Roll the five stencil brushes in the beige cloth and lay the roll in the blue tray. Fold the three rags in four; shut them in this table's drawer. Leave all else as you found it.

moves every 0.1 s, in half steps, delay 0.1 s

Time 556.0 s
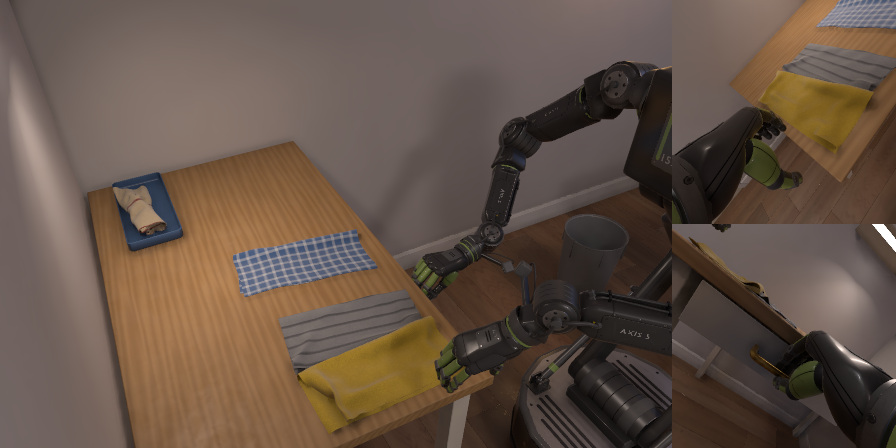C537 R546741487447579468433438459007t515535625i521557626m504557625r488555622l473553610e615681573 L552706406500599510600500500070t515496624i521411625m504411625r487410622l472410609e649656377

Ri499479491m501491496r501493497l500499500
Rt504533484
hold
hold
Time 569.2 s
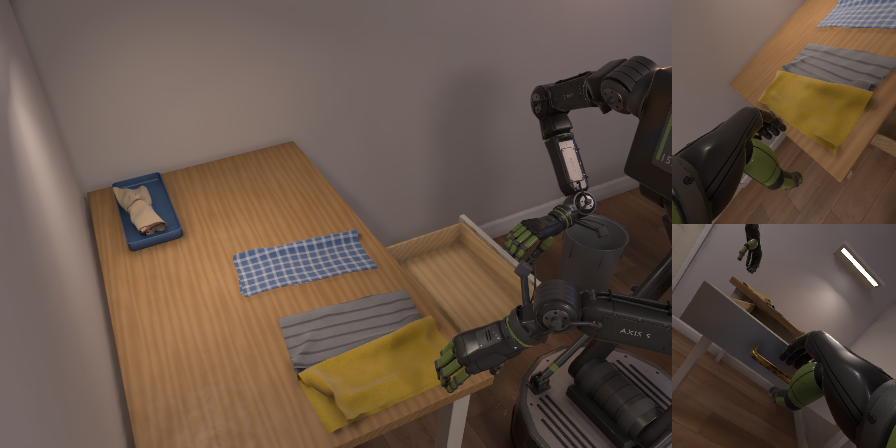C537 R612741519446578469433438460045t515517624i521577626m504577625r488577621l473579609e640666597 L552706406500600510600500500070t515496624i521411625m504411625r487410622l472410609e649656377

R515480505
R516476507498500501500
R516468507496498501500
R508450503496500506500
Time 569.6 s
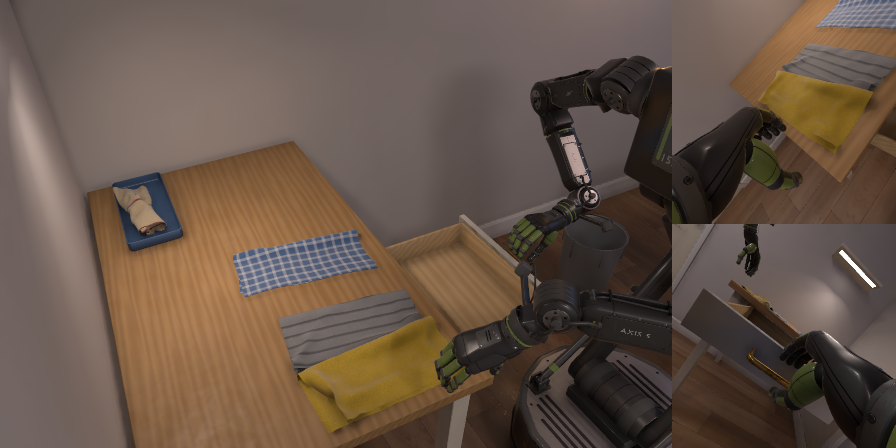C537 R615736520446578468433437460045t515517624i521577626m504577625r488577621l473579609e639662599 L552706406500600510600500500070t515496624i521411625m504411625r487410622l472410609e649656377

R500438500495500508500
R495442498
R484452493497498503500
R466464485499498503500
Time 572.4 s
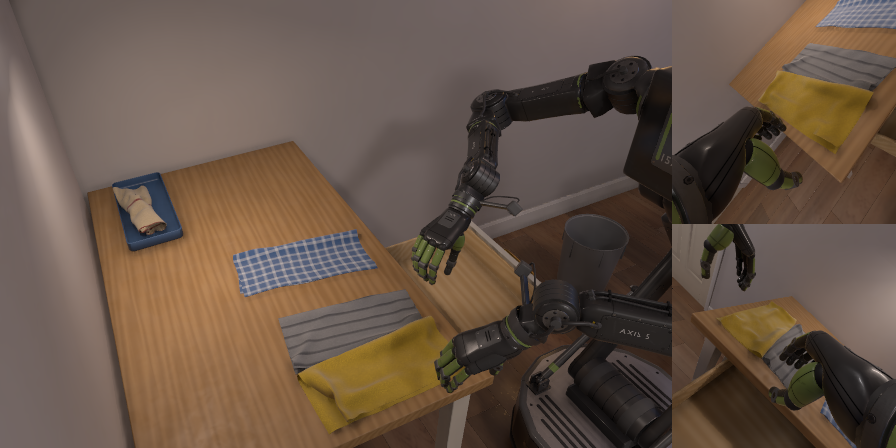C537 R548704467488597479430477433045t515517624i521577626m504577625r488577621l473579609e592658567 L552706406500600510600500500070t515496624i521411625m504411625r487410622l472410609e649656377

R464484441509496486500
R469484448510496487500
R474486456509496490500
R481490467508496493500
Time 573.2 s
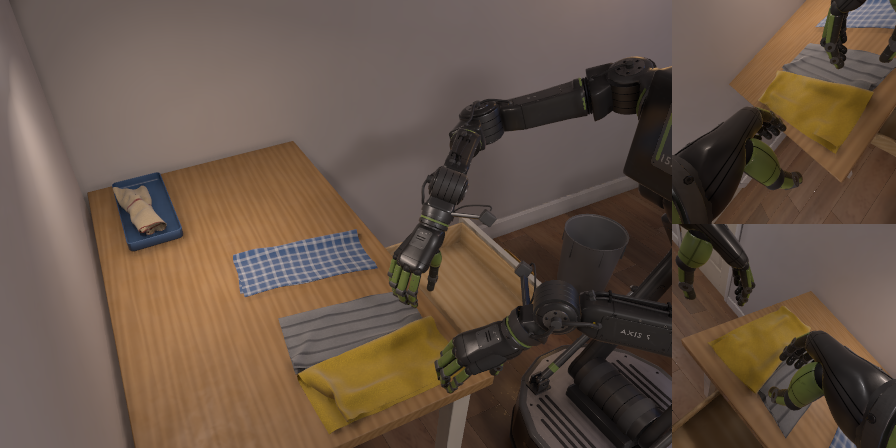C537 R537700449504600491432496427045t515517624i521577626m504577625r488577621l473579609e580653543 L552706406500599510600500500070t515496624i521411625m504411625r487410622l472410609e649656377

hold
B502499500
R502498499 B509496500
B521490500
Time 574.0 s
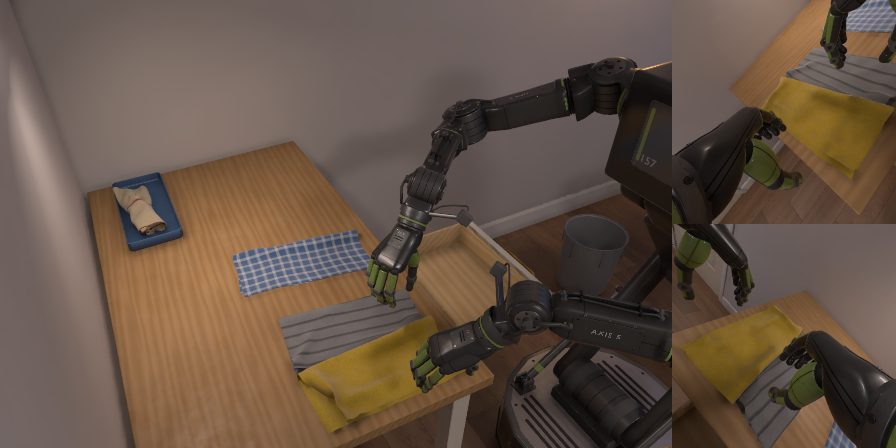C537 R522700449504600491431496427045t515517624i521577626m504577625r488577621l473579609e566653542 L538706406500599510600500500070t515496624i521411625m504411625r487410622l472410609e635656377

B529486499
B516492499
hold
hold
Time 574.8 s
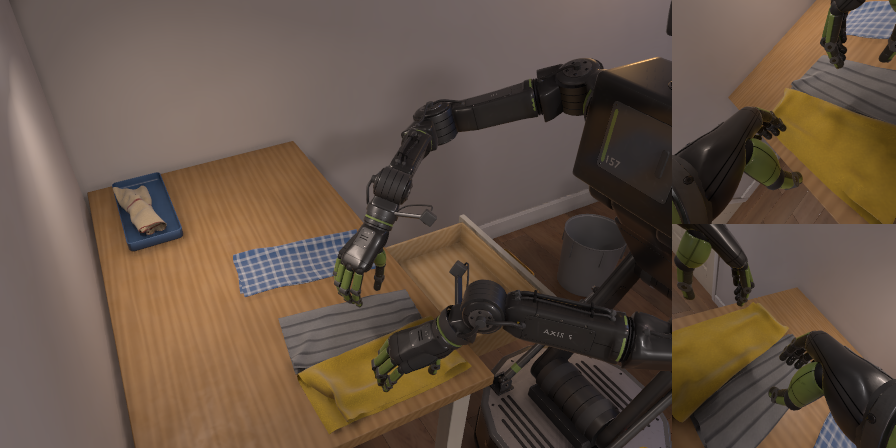C537 R509700450504600491431496427045t515517624i521577626m504577625r488577621l473579609e553653543 L524705407500599510600500499070t515496624i521411625m504411625r487410622l472410609e621656377

hold
hold
hold
hold
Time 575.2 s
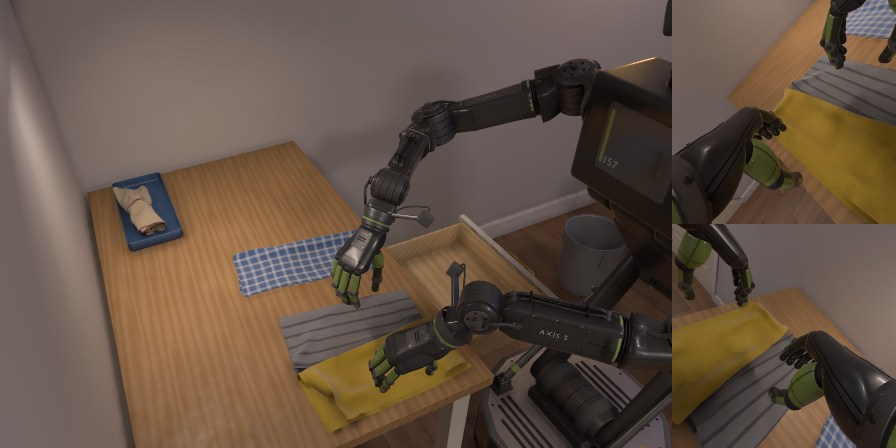C537 R508700450504600491431496427045t515517624i521577626m504577625r488577621l473579609e553653543 L523706407500599510600500499070t515496624i521411625m504411625r487410622l472410609e621656377

L500508500498488501500
L497516499496478501500
L496524500496470501500
L496528500494468502500
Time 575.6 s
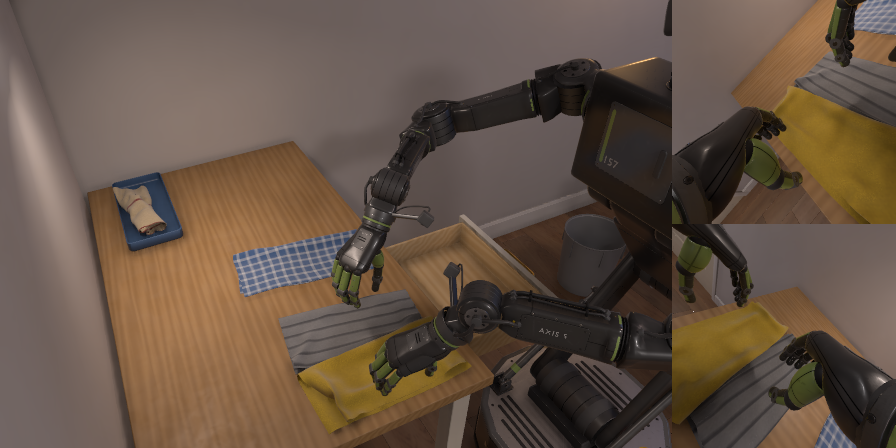C537 R508700450504600491431496427045t515517624i521577626m504577625r488577621l473579609e553653543 L523708407499600509600500507070t515496624i521411625m504411625r487410622l473410609e621657378

L498534501494474500500
L499534498494480500500
L500532500496486500500
L500526500496492500500
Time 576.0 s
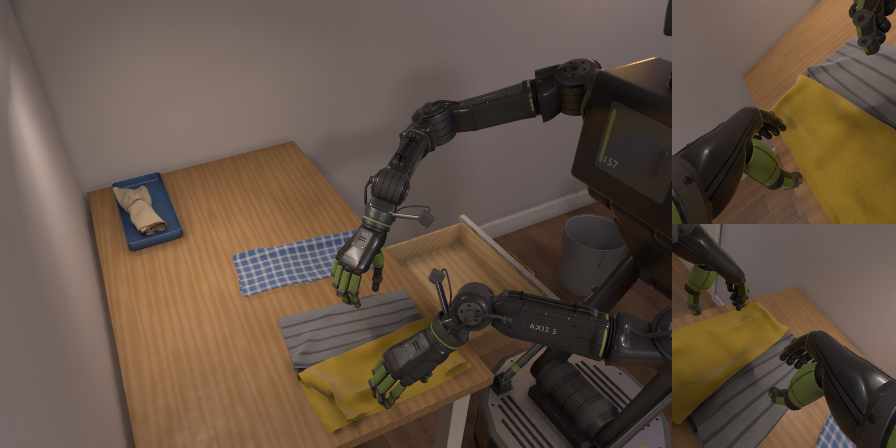C537 R508700450504600491431496427045t515517624i521577626m504577625r488577621l473579609e553653543 L522715406497600505596501526070t515496624i521411625m504411625r487410622l473410609e619661382

L500514500
L503504501
hold
hold
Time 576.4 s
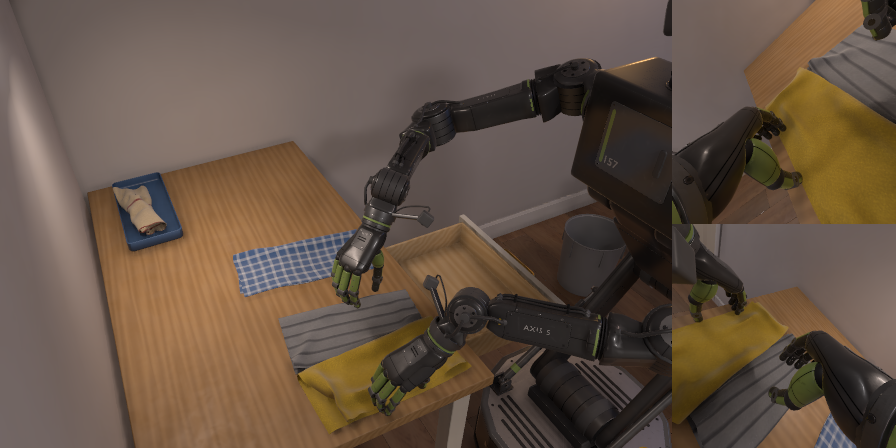C537 R508700450504600491431496427045t515517624i521577626m504577625r488577621l473579609e553653543 L521719406497600503595502530070t515496624i521411625m504411625r487410622l473410609e618662384

hold
L502498499
L502506499
L502512499
L503514501
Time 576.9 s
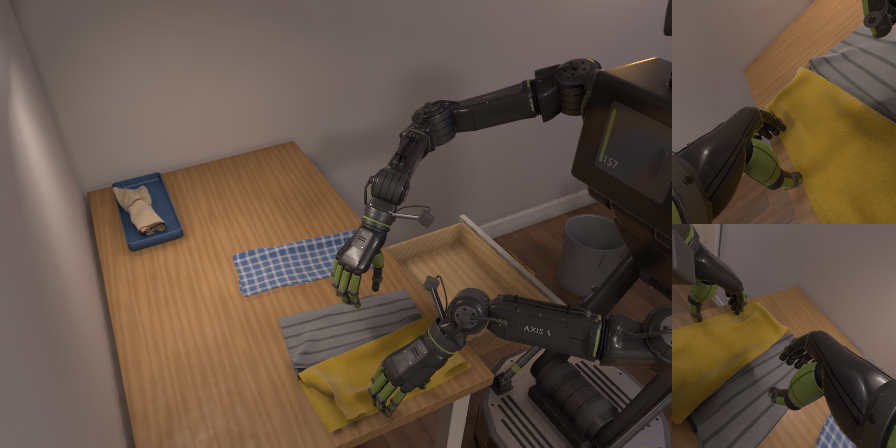C537 R508700450504600491431496427045t515517624i521577626m504577625r488577621l473579609e553653543 L521719406497600503595502530070t515496624i521411625m504411625r487410622l473410609e618663384

L503512501
L503514501
L503514501
L504514500
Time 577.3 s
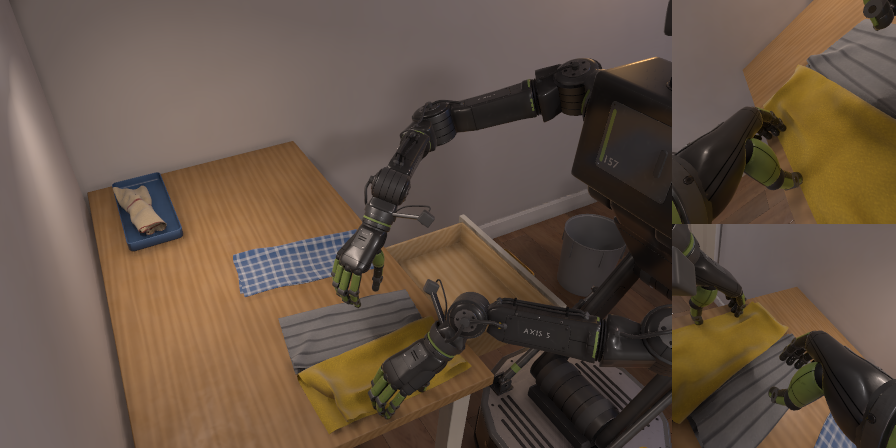C537 R508700450504600491431496427045t515517624i521577626m504577625r488577621l473579609e553653543 L521721406496600502595503530070t515497624i521411625m504411625r487410622l473410609e618664385

Lm500499501
L504512500
Lt501498501i501500500m500498501
L504510500
Lm500498502
L504510500t501498500
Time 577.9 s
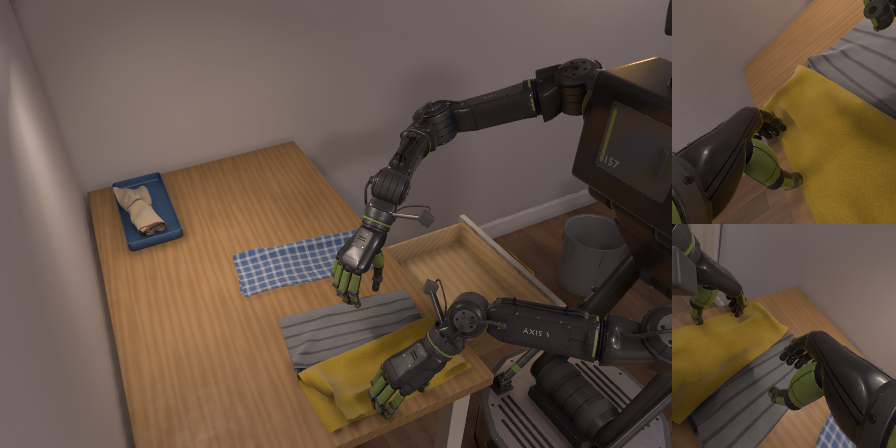C537 R508700450504600491431496427045t515517624i521577626m504577625r488577621l473579609e553653543 L521721406497600502595502530070t515497625i521411625m504412625r487410622l473410609e618664385

Lt501497500m500497501
hold
Li499500500
Lm501496501
Lt501497500i500502500m501499501r500501500l500499500
L504510500t500495500i500505500m500504501r500504500l500506500
Li500505500m500505500
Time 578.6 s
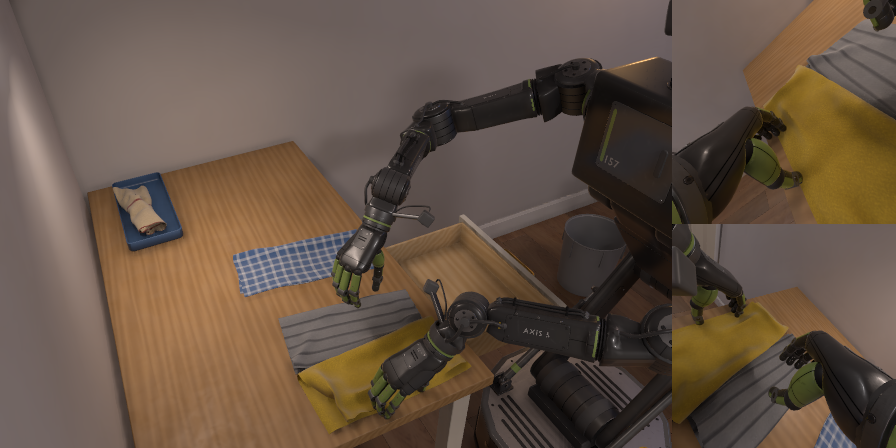C537 R508700450504600491431496427045t515517624i521577626m504577625r488577621l473579609e553653543 L521721406496600502595503530067t515495624i521412625m504412625r488411622l473411609e618664385

L504508500t500495500i500505500m500505500r500504500
L504510500t500495500i500505500m500505500r500505500l500505500
L502508499t500495500i500505500m500505500r500505500l500506500
L502508499t500495500i500505500r500505500l500506500
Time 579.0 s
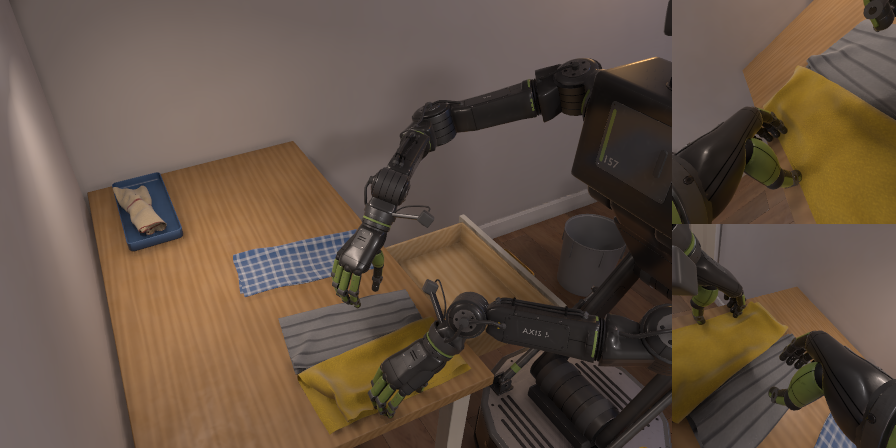C537 R508700450504600491431496427045t515517624i521577626m504577625r488577621l473579609e553653543 L521721406497600502596502529060t515492624i521418625m504416625r488417622l473420609e618663385

L499508498t500494500i500505500m500505500r500505500l500505500
Li500505500m500504501r500505500l500506500
L502510499t500494500i500505500m500504501r500505500l500506500
L502510499t500494500i500505500m500504501r500505500l500505500
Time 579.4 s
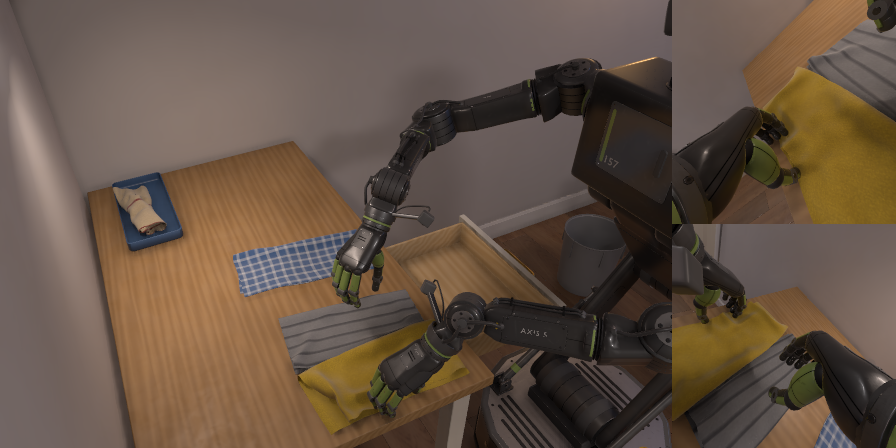C537 R508700450504600491431496427045t515517624i521577626m504577625r488577621l473579609e553653543 L520721406497600503595503530052t515489624i521423625m504420625r488423622l473427609e617663386

L501510497i500505500m500504500r500506500l500505500
L501510497t500495500i500505500m500505500r500506500l500505500
L502510499t500495500i500505500r500506500l500505500
L502510499t500494500i500505500m500504501r500506500l500505500
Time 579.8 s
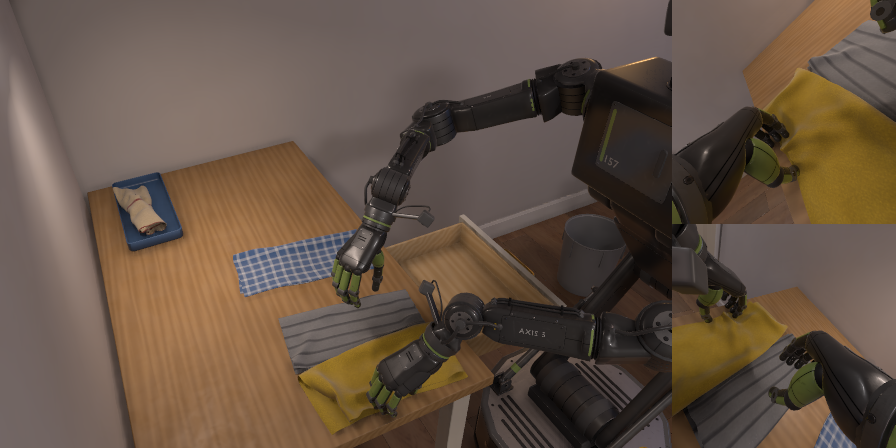C537 R508700450504600491431496427045t515517624i521577626m504577625r488577621l473579609e553653543 L519721406497600503596503529044t514485624i521427625m504425625r488430622l472433609e617663387

L501510497i500505500m500504501r500506500l500505500
L501510497t501494500i500505500m500504501r500506500l500505500
L502510499t501494500i500506500m500504500r500506500l500505500
L502510499i500506500m500505500r500506500l500505500
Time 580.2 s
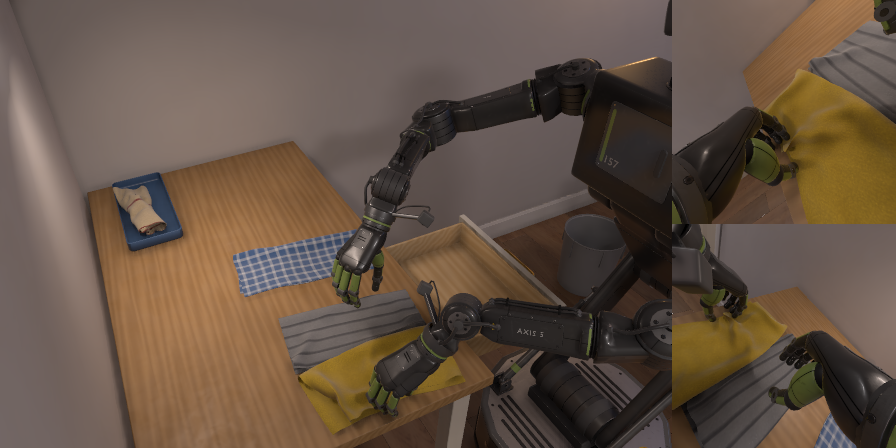C537 R508700450504600491431496427045t515517624i521577626m504577625r488577621l473579609e553653543 L518721405496600502596503529036t515481624i521431626m504429625r488436622l472438609e616663387

L502510499t500494500i500506500r500506500l500505500
Lt500494500i500506499m500504500r500506500l500505500
L504510499t500494500i500507500m500504501r500506500l500505500
L502510499t500494500i500506500m500504501r500506499l500505500
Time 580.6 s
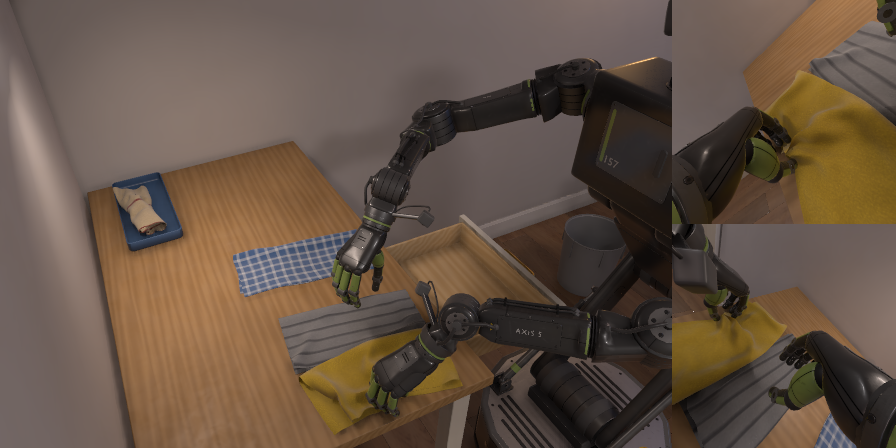C537 R508700450504600491431496427045t515517624i521577626m504577625r488577621l473579609e553653543 L517721405496600503595503530024t515475625i521438625m504435625r488445622l472445609e616663388

L501510497t500494500i500505500m500504501r500506499l500505500
L502510499t500494500i500507499m500505500r500506500l501504500
L502510499t500494500i500507500m500505500r500505500
Lt500493500m500505500
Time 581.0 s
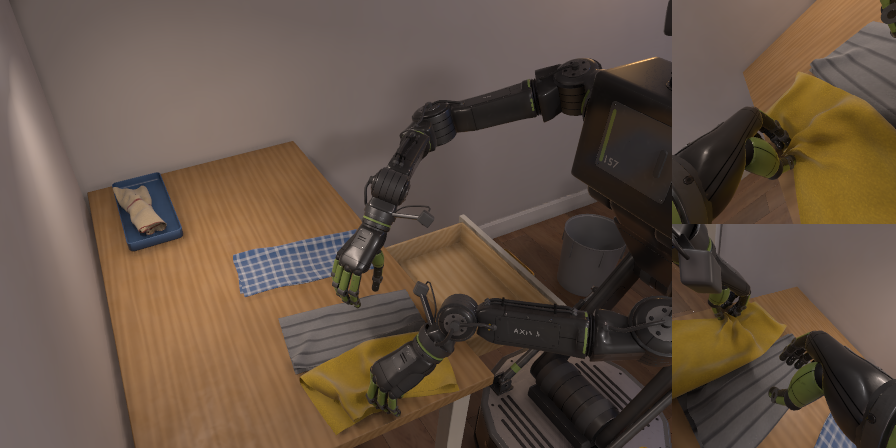C537 R508700450504600491431496427045t515517624i521577626m504577625r488577621l473579609e553653543 L516721405496600502596503530013t515470625i521443626m504440625r487451622l472450609e615662388

L504510499t500493499i500507499m500504500
L502512499t500491499i500502499m500505500
L501510497t500496499m500505500
L501510497m500505500
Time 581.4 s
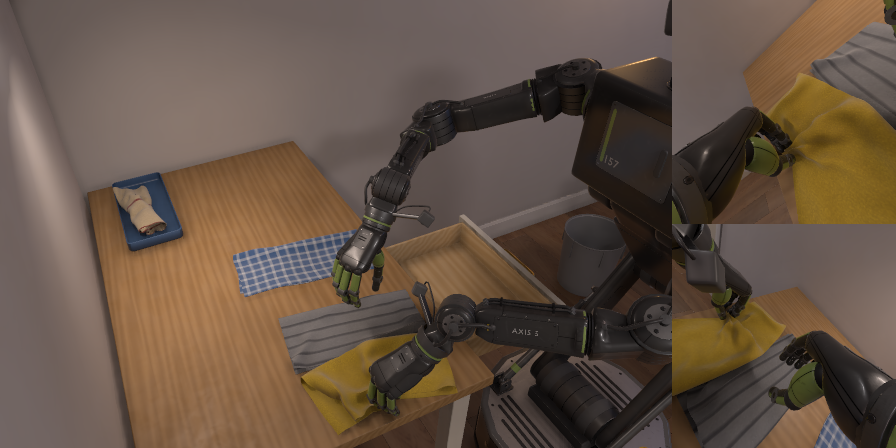C537 R508700450504600491431496427045t515517624i521577626m504577625r488577621l473579609e553653543 L516721405496600503595503530007t514468625i521447626m504445625r488453621l473451609e614662389

L501510497m500505500
L501510497m500505500
L501508497m500503500
L501510497t501490498i499503499m500501499
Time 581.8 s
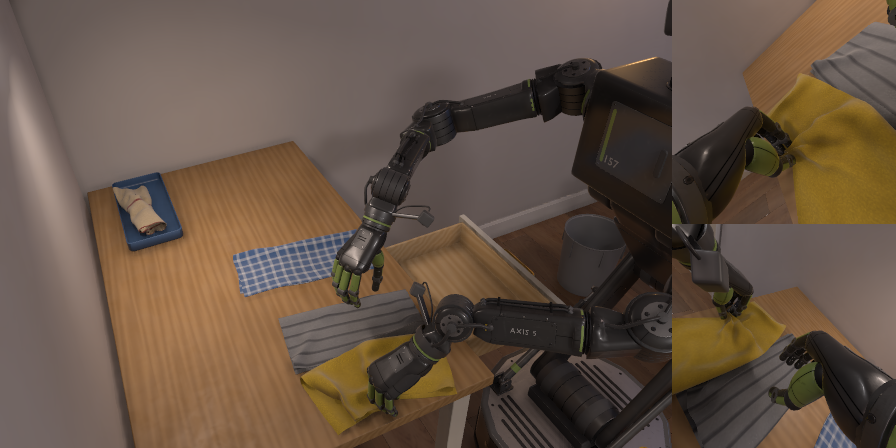C537 R508700450504600491431496427045t515517624i521577626m504577625r488577621l473579609e553653543 L515721404497600502596502529006t515470625i521447626m504450626r488453621l473451609e613662390

Lt501485496i499506498m500501498
L504508499t501483496i499506498m500501499
hold
Lt501486496
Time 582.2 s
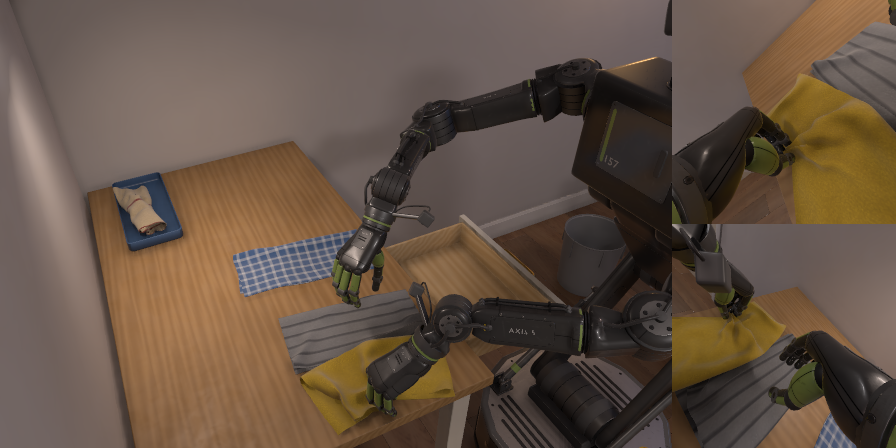C537 R508700450504600491431496427045t515517624i521577626m504577625r488577621l473579609e553653543 L514721404497600503596502529003t515466625i521447626m504449625r488453621l473451609e613662390

Li500506498m500503499
hold
L504510499
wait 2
Lt501484495i499507497m501504498
R501500497 L506508498t502479493i499510496m501505498
R501502487500502500500 L507504495504500500500t502478492i499511496
R501506476502506499500 L505498492507502502500
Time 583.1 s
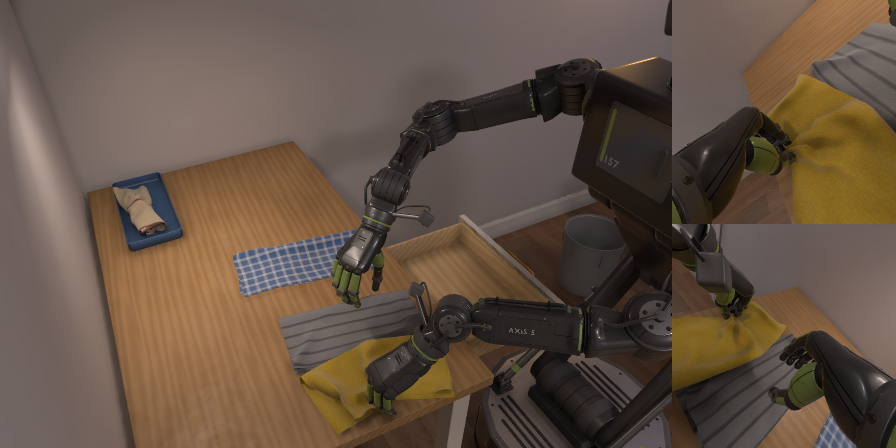C537 R508700450504600491431496427045t515517624i521577626m504577625r488577621l473579609e553653543 L514721404497600502596502529002t515465625i521448625m504449625r488453621l473451609e613662390

R502508471503508501500 L505496492509506501500
R502508471503508501500 L507494491511508500500m500506497
R502506471503508501500 L507492491511510502500t502479492
R501504470503508501500 L505492492511512502500
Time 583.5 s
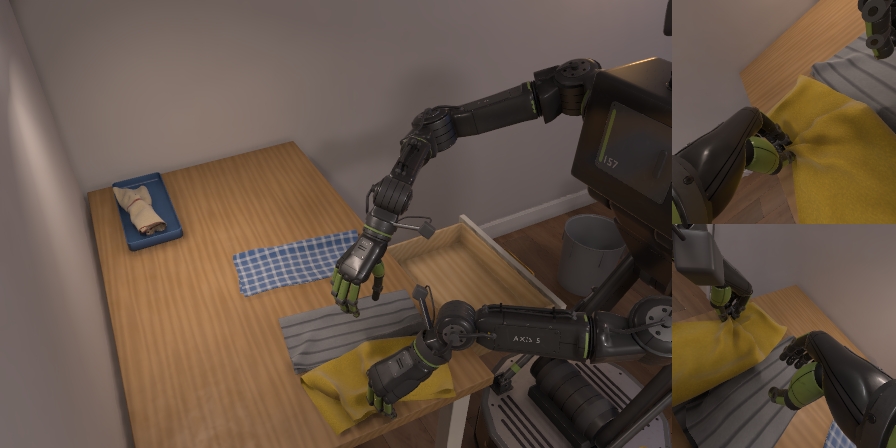C537 R508703444504600492427497431045t515517624i521577626m504577625r488577621l473579609e552655535 L515720403497599510597501526000t515463625i521447626m504450625r488453621l473451609e616662387

R501504470501508502500 L506492493513512501500
R502506471501508502500 L506492493513512501500
R502506471503508501500 L507494491513512501500
R502506471503508501500 L505492492514512503500
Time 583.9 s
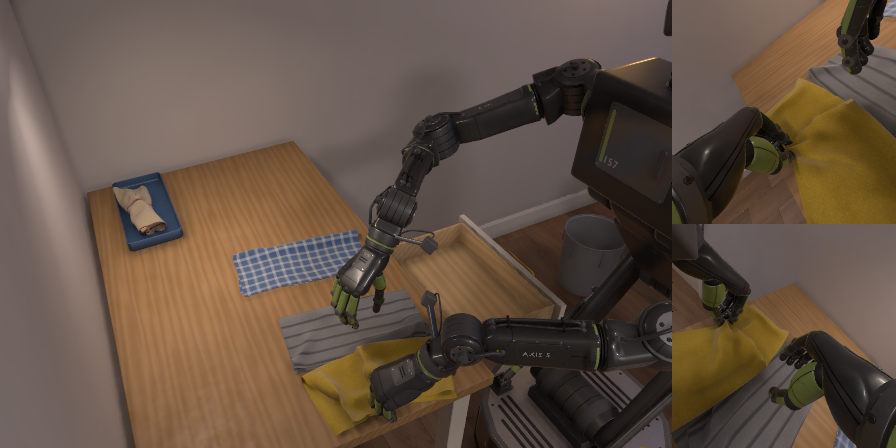C537 R508704438503600493424498435045t515517624i521577626m504577625r488577621l473579609e552656530 L516719402497598518598500518000t516463624i521447626m503451624r488453621l473451609e617662386

R500508472503508501500 L505494492514512503500
R501510474503508501500 L506494493513514501500
R502512471501508502500 L506496493515514500500
R502514471501508502500 L506494493516514502500
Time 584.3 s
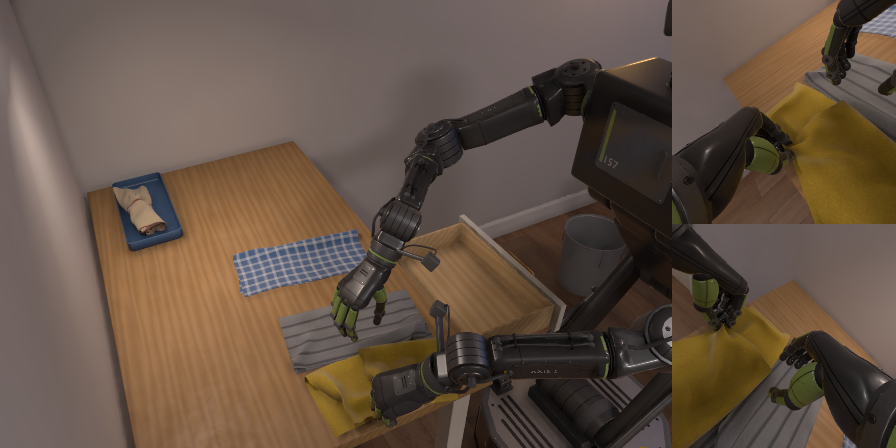C537 R507707431502600495420499440045t515517624i521577626m504577625r488577621l473579609e553656520 L516718400498596529600499508000t516463624i521447626m503451624r488453621l473451609e617662386

R502516471503508501500 L507496491516514502500i499513495
R502516473503508501500 L507496491515514500500
R502512478 L504496494513512499500
R502510484500504500500 L503496497509508501500
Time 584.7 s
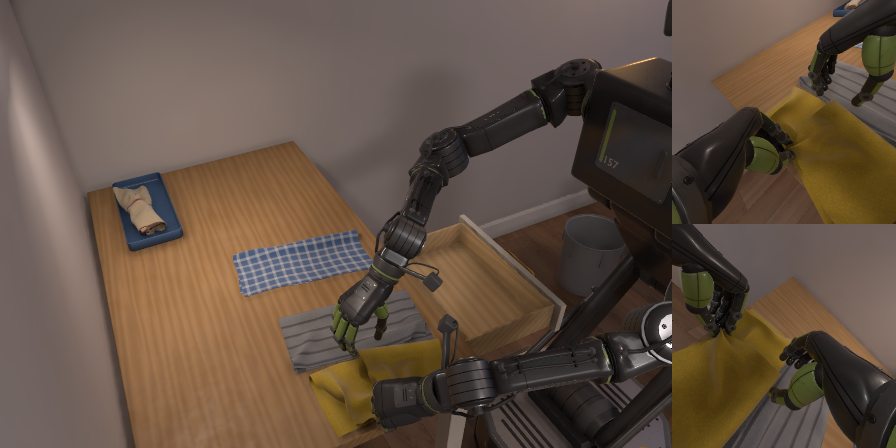C537 R507710425501600497416499445045t515517624i521577626m504577625r488577621l473579609e555657512 L517718398501592540600499498000t515462624i522446626m504453623r488453621l473451609e614661389

R502504493 L504496500
hold
hold
hold
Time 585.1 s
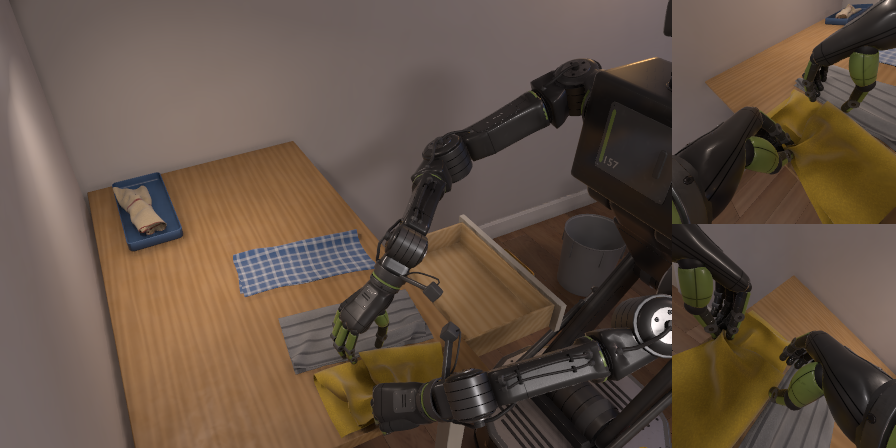C537 R507712423501600497416499446045t515517624i521577626m504577625r488577621l473579609e556658511 L517718397502590543600500496000t515461624i523446627m504454623r488453621l473451609e613660390

hold
hold
hold
L504494505
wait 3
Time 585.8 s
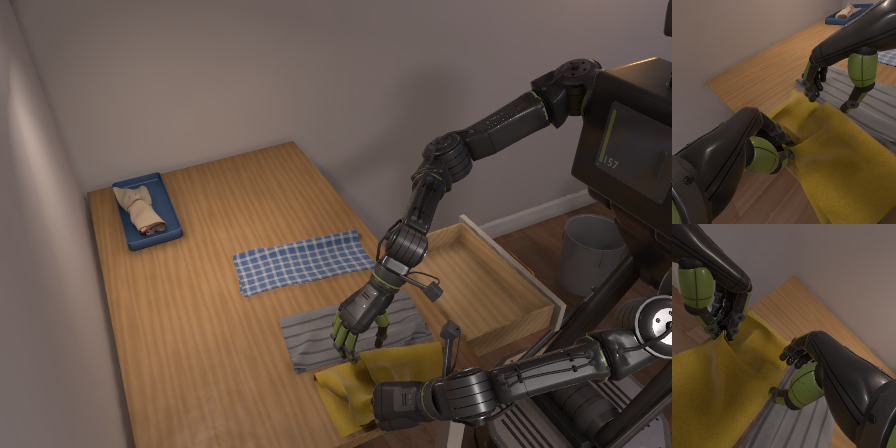C537 R507712423501600497416499446045t515517624i521577626m504577625r488577621l473579609e556658511 L517718398502591542600500496000t515461624i523446627m504454623r488453621l473451609e613661389

R503498503501502502500t500488500i500511500m500511500r500512500l500511500 L504498500501502504500
R508498503t500482500i500517500m500517500r500517500l500514499 L504496500500504506500
R510500505501502502500 L505496502501504508500
R510500503501504502500r500508500l500506498 L503496503503502507500
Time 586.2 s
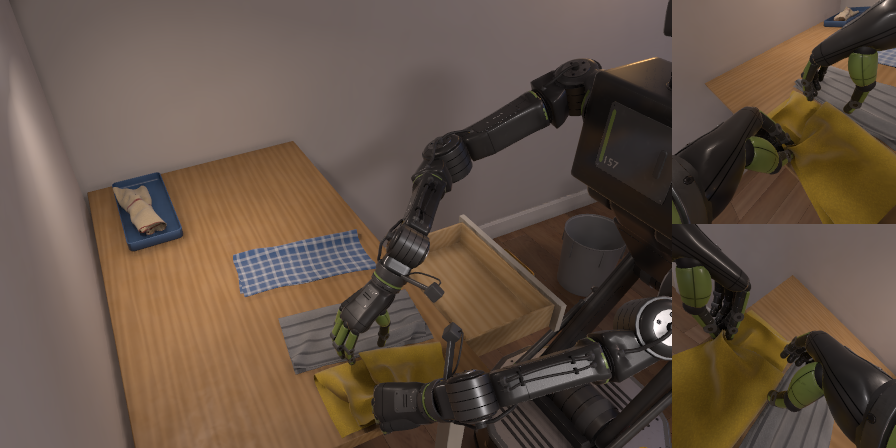C537 R508712424500600497415499447070t515504625i521590626m504589626r488590622l473592608e556658511 L517718397500590543600503494000t515461624i523446627m504454623r488453621l473451609e614662389

R510500503503504501500 L503498503503502507500
R511498502503502501500 L503496503501504508500
R510498503503502501500 L505496502501504508500
R510498503501504502500 L505496502503502507500
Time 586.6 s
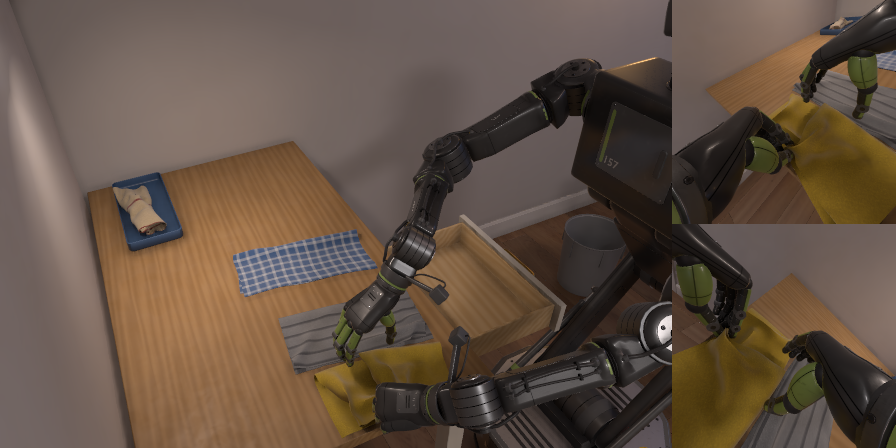C537 R510712424499600498414499449080t515499624i521594626m504594625r488595622l473595607e556658511 L517718397496590544599508492000t515461624i523446627m504454623r488453621l473451609e616663388

R510498503501504502500 L505498502503502507500
R510500505503504501500 L503498503501504508500
R510500503 L503496503501504508500
R510500503501502502500e498496494 L503496503503504507500
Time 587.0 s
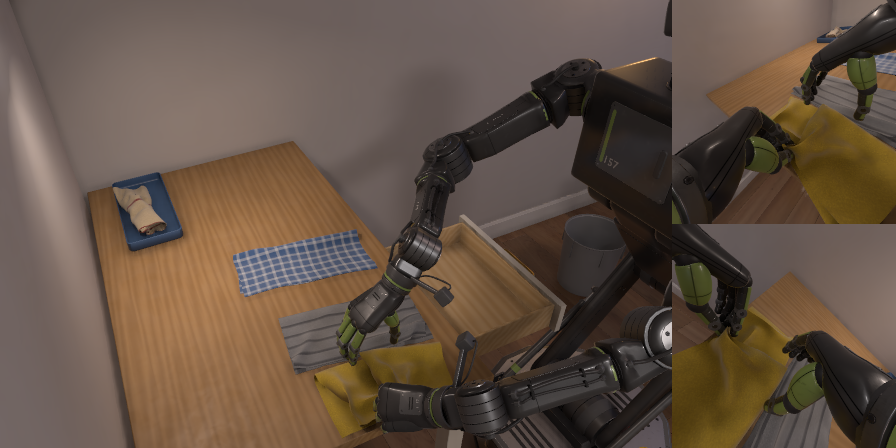C537 R511712424498600500413498452080t515499624i521594626m504594625r488595622l473595607e556659511 L517718398492589546598514490000t515461624i523446627m504454623r488453621l473451609e617665388

R508498503503502501500 L505498502503504507500
R508498503503504501500 L503498503500502506500
R507506502 L503498503500502504500
R507514502
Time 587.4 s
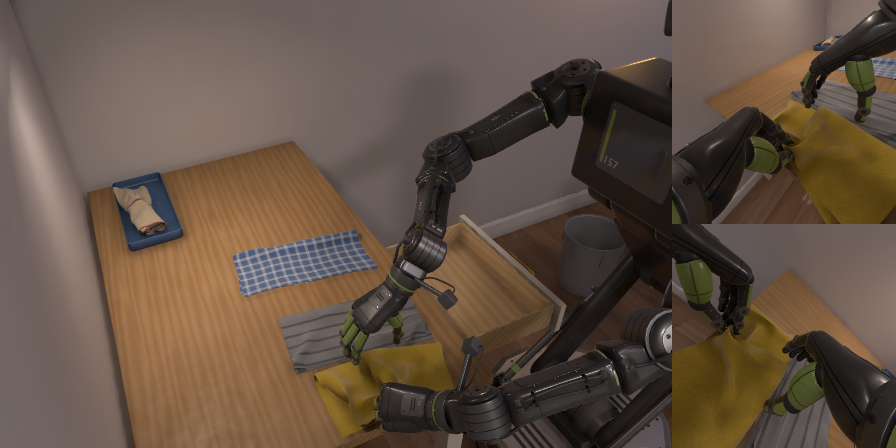C537 R513713425497600501412498453080t515499624i521594626m504594625r488595622l473595607e556659511 L517718398489588547597519488000t515460624i523446627m504454623r488453621l473451609e617666389

R505520502
R503520503
R501514502
R501508502
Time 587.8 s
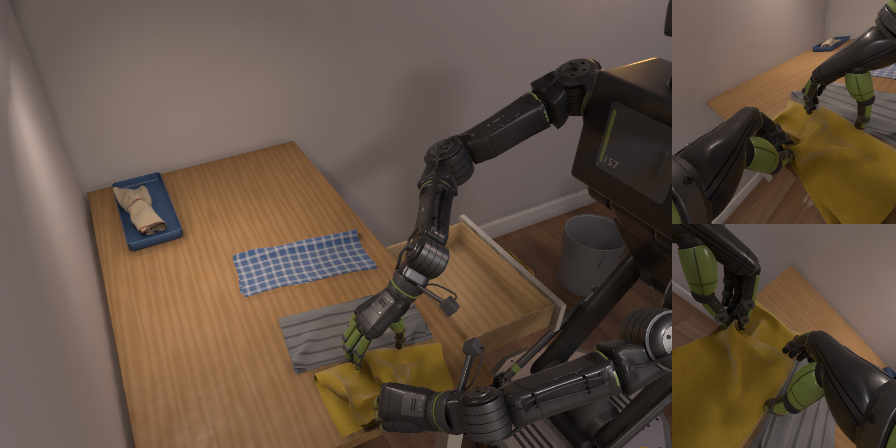C537 R513717425498600501412498453080t515499624i521594626m504594625r488595622l473595607e557661511 L517718398489588547597519487000t515460624i523446627m504454623r488453621l473451609e617666389

R503504501
hold
hold
hold
